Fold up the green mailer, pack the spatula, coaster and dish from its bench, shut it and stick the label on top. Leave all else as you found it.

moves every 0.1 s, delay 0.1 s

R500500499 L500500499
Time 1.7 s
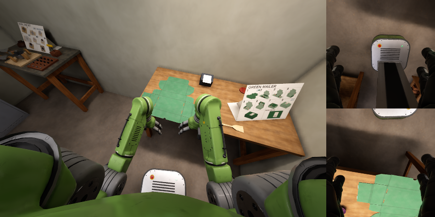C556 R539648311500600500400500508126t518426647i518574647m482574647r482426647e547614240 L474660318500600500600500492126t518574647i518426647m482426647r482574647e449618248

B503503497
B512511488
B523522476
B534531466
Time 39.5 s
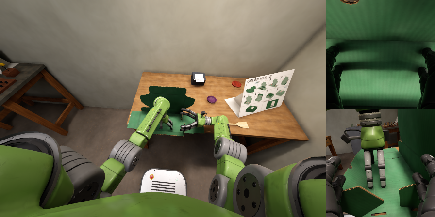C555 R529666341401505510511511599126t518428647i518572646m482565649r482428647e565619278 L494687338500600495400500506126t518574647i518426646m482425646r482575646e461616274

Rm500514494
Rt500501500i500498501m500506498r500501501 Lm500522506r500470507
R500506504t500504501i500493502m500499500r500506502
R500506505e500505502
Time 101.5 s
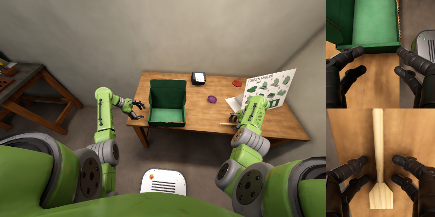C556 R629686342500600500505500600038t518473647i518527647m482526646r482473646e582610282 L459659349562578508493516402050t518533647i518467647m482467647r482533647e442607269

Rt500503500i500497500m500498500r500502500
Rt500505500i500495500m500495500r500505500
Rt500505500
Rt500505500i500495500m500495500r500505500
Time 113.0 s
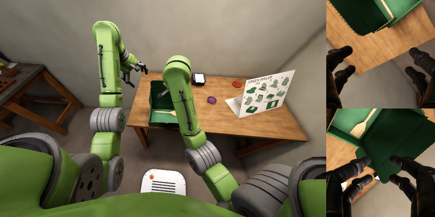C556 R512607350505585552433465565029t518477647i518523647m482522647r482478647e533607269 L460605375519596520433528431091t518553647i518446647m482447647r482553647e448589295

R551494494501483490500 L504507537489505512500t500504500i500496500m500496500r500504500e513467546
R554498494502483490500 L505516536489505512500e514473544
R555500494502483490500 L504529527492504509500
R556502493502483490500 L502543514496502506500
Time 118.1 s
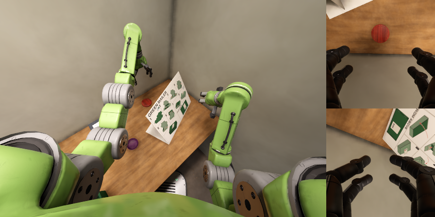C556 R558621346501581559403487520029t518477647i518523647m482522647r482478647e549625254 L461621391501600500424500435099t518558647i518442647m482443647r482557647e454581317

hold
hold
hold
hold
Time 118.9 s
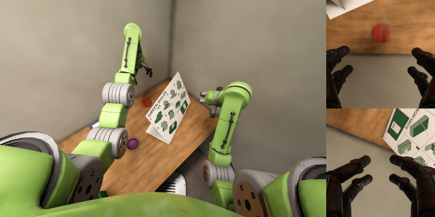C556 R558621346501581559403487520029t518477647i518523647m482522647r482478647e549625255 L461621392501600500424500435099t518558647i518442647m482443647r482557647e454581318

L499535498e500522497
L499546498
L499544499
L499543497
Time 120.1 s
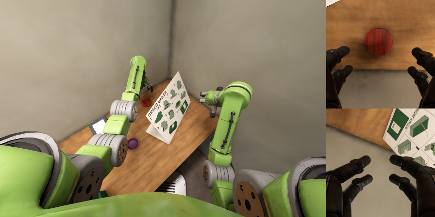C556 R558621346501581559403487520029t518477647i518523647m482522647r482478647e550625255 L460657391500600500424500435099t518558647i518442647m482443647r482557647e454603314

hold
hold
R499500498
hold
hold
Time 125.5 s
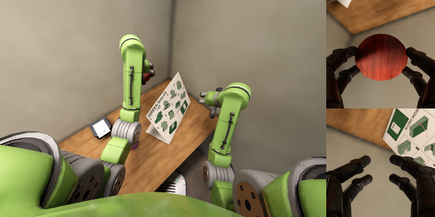C556 R558622346501581559403487520029t518477647i518523647m482522647r482478647e549626255 L469602375496581558402509480076t519547647i518456646m482456646r482546646e460610291

L524493450509508503500
L524494450509508503500
L524494450509507503500
L525494450508508503500
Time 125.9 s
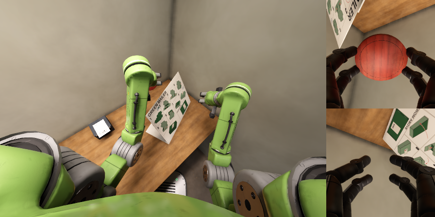C556 R558622347501581559403487520029t518477647i518523647m482522647r482478647e549626256 L479598356500572569401507492076t519547647i518456646m482456646r482546646e461617274

L525494450508508503500e497513466
L525494450509508504500e495511468
L523494453509507503500
L514496469505505502500
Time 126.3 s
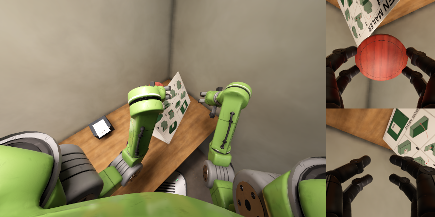C556 R558621347501581559403487520029t518477647i518523647m482522647r482478647e549625256 L490594336504562578400502504076t519547647i518456646m482456646r482546646e461623260

hold
hold
hold
L500500499
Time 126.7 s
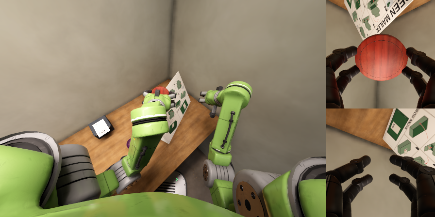C555 R558621347501581559403487520029t518477647i518523647m482522647r482478647e549625257 L493593328507559581400500508076t519547647i518456646m482456646r482546646e460624256

hold
hold
L501500498
hold
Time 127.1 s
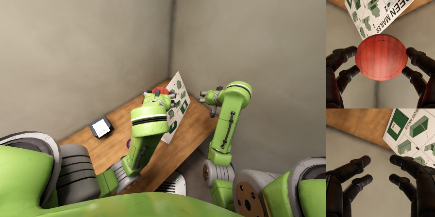C556 R558621347501581559403487520029t518477647i518523647m482522647r482478647e549625256 L494593328507559580400500508076t519547647i518456646m482456646r482546646e460624256

L500500499
hold
hold
B498501502
B492504510
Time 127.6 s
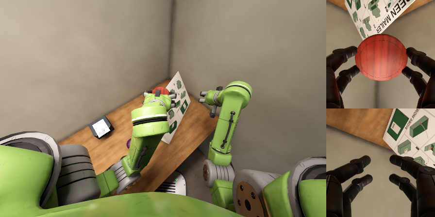C556 R558621347501581559403487520029t518477647i518523647m482522647r482478647e549625256 L494593328507559580400500508076t519547647i518456646m482456646r482546646e460624256

B484508521
B474512533
B466516543
B457520553
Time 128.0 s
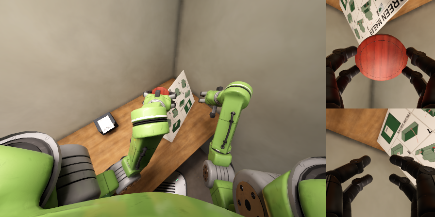C556 R557621346501581559403487520029t518477647i518523647m482522647r482478647e548625254 L493594327506559580400500508076t519547647i518456646m482456646r482546646e459624254

B450523562
B444525570
L500499498501500500500 B440526576
L500499498 B437527580
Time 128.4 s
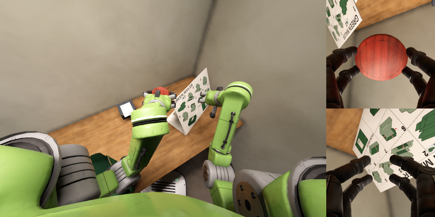C556 R558621346501581559403487520029t518477647i518523647m482522647r482478647e549625255 L494593328507559580400500508076t519547647i518456646m482456646r482546646e460624255

B434527582
B433528584
B434528583
B436527581
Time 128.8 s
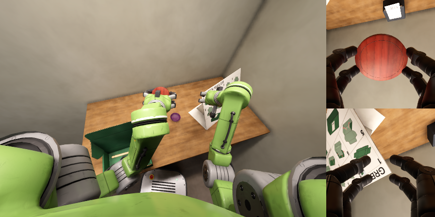C556 R558621346501581559403487520029t518477647i518523647m482522647r482478647e550625256 L494593328507559581400500508076t519547647i518456646m482456646r482546646e461624255

B438526576
B443525571
B449523564
B456520556
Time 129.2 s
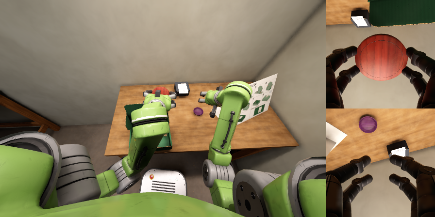C555 R558621347502581559403487520029t518477647i518523647m482522647r482478647e550625257 L494593328507558581400500508076t519547647i518456646m482456646r482546646e461624256

B464517546
B472513536
B481509525
B490505513
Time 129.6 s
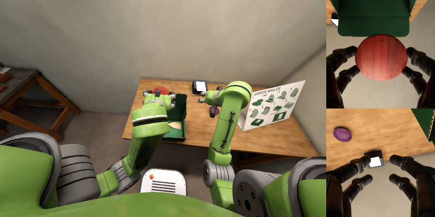C555 R558620347502581559403487520029t518477647i518523647m482522647r482478647e551625258 L494593329507558581400500508076t519547647i518456646m482456646r482546646e461624257

hold
hold
hold
hold
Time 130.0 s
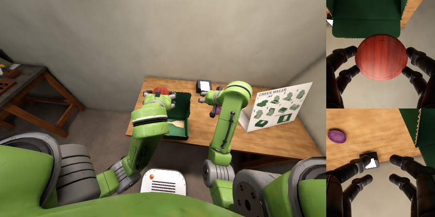C555 R558621347501581559403487520029t518477647i518523647m482522647r482478647e550625257 L494593328507558581400500508076t519547647i518456646m482456646r482546646e460624256

hold
hold
hold
hold
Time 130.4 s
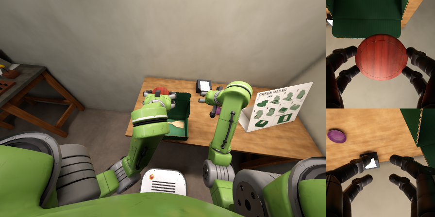C556 R558621347501581559403487520029t518477647i518523647m482522647r482478647e550625256 L494593328507558581400500508076t519547647i518456646m482456646r482546646e460624256

hold
hold
R507505503497499500500t500498500i500503500m500503500r500497500 L500517499493500501500
R515510507494499500500 L500535500485500501500
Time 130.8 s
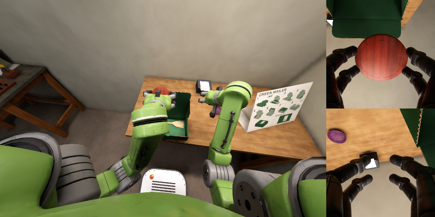C556 R558621347501581559403487520029t518477647i518523647m482522647r482478647e549625256 L494593328507559581400500508076t519547647i518456646m482456646r482546646e460624256

R519513509493499500500t500496500i500505500m500505500r500495500 L499544501482500501500
R519514510493499500500t500498500i500502500m500502500r500498500 L500544501482500501500
R519514509493499499500t500495500i500505500m500505500r500495500 L500544500481500502500
R519513509493499499500t500498500i500502500m500502500r500498500 L500544500481500502500
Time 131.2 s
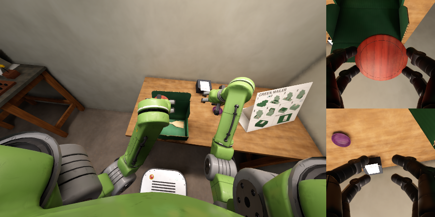C556 R564625350500585552403488520036t518474647i518526647m482526647r482474647e552623262 L494608329506573568400500508076t519547647i518456646m482456646r482546646e455622254

R519513509493499499500t500494500i500506500m500506500r500494500 L500544500481500502500
R519513509493499500500t500498500i500502500m500502500r500498500 L500544500482500501500
R519514509493499500500t500494500i500506500m500506500r500494500 L500544501482501501500
R518513509493499499500t500498500i500502500m500502500r500498500 L500544502482501501500
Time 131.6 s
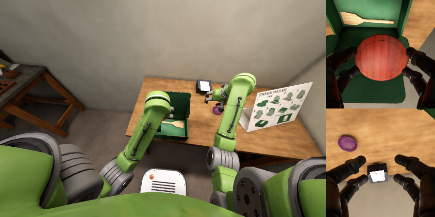C556 R573632355500591541402491519046t518469647i518531647m482531647r482469647e555620269 L494629328503590543400499508076t519547647i518456646m482456646r482546646e454619254

R519513509493499499500t500494500i500506500m500506500r500494500 L500544502482500501500
R519513509494498499500t500498500i500502500m500502500r500498500 L500545501482500501500
R519514509494499500500t500494500i500507500m500507500r500493500 L500546500482500502500
R518513509493499499500t500498500i500502500m500502500r500498500 L500547500484500502500
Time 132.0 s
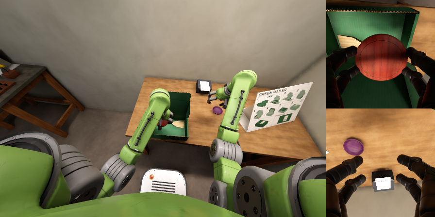C556 R581638358499595532402494518055t518464647i518535647m482535647r482465647e559618275 L494648329502598518400500508076t519547647i518456646m482456646r482546646e456618258

R518513509493499499500t500493500i500507500m500507500r500493500 L500544500489500501500
R518513509493499499500t500498500i500502500m500502500r500498500 L499542500494500500500
R519513509493499499500t500494500i500507500m500507500r500493500 L499539500
R518512509494499499500t500498500i500503500m500503500r500497500 L499536499i501523497m501523497r501473496
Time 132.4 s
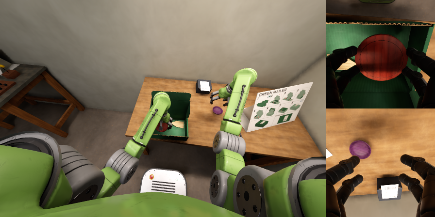C556 R587644362499597523402495517065t518459647i518540647m482540647r482460647e564615283 L494665328499600500400499508076t519547647i518456646m482456646r482546646e457621263

R518513509494499500500t500493500i500507500m500507500r500493500 L499532498
R518513509493499500500t500498500i500503500m500503500r500497500 L499528499i501523497m501523497r501473496
R519513510493498499500t500494500i500507500m500507500r500493500 L499524499i501523497m501523497r501473496
R518513510494498499500t500497500i500503500m500503500r500497500 L500519499i501523497m501523497r501473496
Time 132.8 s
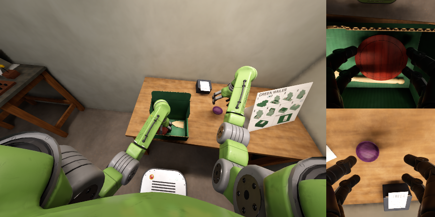C556 R596650366499599511401497515077t518453647i518546647m482546647r482454647e569611291 L494681328499600499400500508076t519547647i518456646m482456646r482546646e457627262

R518513510494499499500t500494500i500506500m500506500r500494500 L500511499i501523497m501523497r501473496
R517512509494499499500 Li501522497m501522497r501475496
R511507505r500496500 Lt499489500i501521498m501520498r501476497
R503502501499500499500 Lt500492500i501515499m501514499r501482499
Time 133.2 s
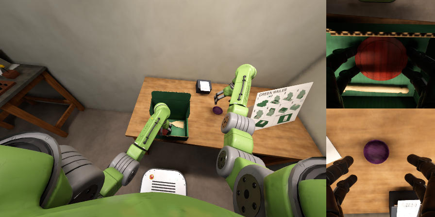C556 R604656370499600501401499513088t518448647i518552647m482552647r482448647e574605300 L494686328500600500400500509076t519547647i518456646m482457646r482546646e456629261

Lt500497500i500505500m500505500r500494500
Lt500501500i500499500m500499500r500501500
Lt500501500i500499500m500499500r500501500
Lt500502500i500498500m500498500r500501500
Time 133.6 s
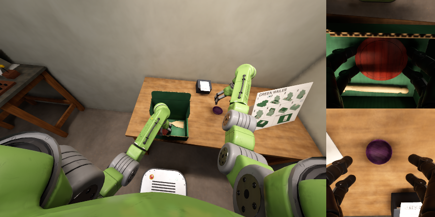C556 R605657371500600500401500513089t518447647i518553647m482553647r482447647e574604301 L494686328500600500400500508077t519548647i518455646m482456646r482547647e456629261

Lt500501500
Lt500502500i500498500m500497500r500502500
Li500497500m500497500r500502500
Li500497500m500496500
Lt500499500i500497500
Lt500499500i500497500m500496500r500501500
Lt500501500i500494500m500493500r500502500
Lt500501500i500494500m500493500
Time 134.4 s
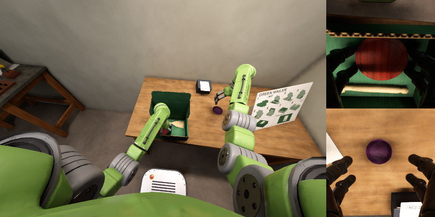C556 R605657371500600500401500513090t518447647i518553647m482553647r482447647e574604301 L494686328500600500400500508084t519551647i518451646m482452646r482550646e456629261

Li500495500m500494500
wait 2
Lm500500501
Li500500501m500502500
Li500501500m500503500
Li500503500m500504500
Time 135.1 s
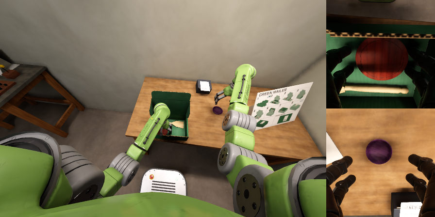C556 R605657371500600500401500513090t518447647i518553647m482553647r482447647e574604301 L494686328500600500400500508091t519552647i518445646m482444647r482552647e456629261

hold
L498500500i500503500
hold
L498500500
Lm500502500
hold
Lm500502500
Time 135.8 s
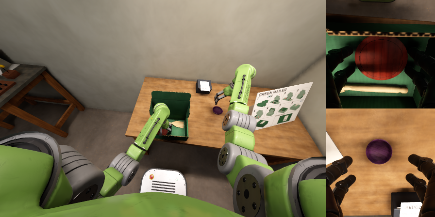C556 R605657371500600500401500513090t518447647i518553647m482553647r482447647e574604301 L494687329500600500400500508088t519552647i518448646m482447646r482552646e456629261

R499508500 L499491499m500502500
R500525500 L499473499
R501539501 L499459499m500500501
R502543501 L499454499m500499500
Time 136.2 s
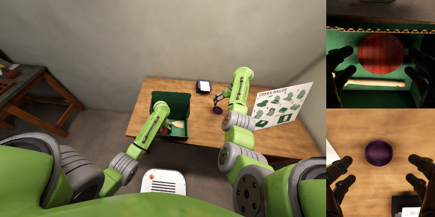C556 R605664371500600500401500513090t518447647i518553647m482553647r482447647e574605301 L494680328500600500400500508088t519552647i518448647m482449646r482552646e456628261

R502540501 L496455500
R501535500 L491456501499500502500
R500529499 L479465502498500505500
R499526499 L463478504497500508500e498485506
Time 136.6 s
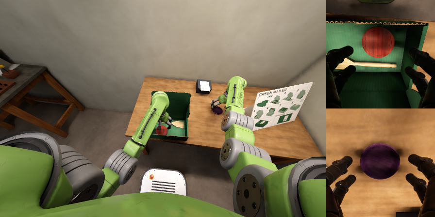C556 R606680372499600499401500513090t518447647i518553647m482553647r482447647e575608302 L492662329498600500400498509088t519552647i518448647m482448647r482552647e457620262

R499519499t500508500i500496500m500496500r500505500 L451489506496501510500e496490506
Rt500513500i500491500m500490500r500510500 L446493507496501511500e495492506
R499500499t500512500i500490500m500489500r500511500 L445493507496500511500e495493506
Ri500489500m500489500r500511500 L446494506496500511500
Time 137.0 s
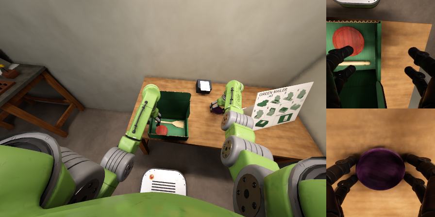C556 R606686372500600500401500513075t518457647i518547647m482547647r482453647e575609303 L472657331485599495402486510088t519552647i518448647m482448646r482552647e455614264

Ri500489500m500490500r500510500 L457495505497501510500
Rt500502500i500495500m500500499r500505500 L478497502
Rt500500499i500500499m500499499r500501499 L494499500
Rt500504499i500496499m500495499r500505499
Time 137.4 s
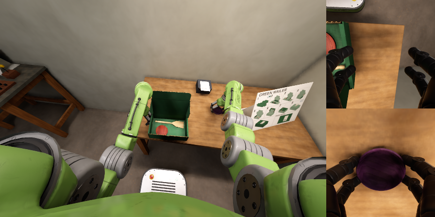C556 R606686372500600500401500513064t518459647i518540647m482541647r482461647e575609302 L458656333476597492403476511088t519552647i518448647m482448646r482552646e454613265

Rt500503499i500495499
R499492499t500504500i500494500m500494500
R499480499t500503500
R495471496r500505500
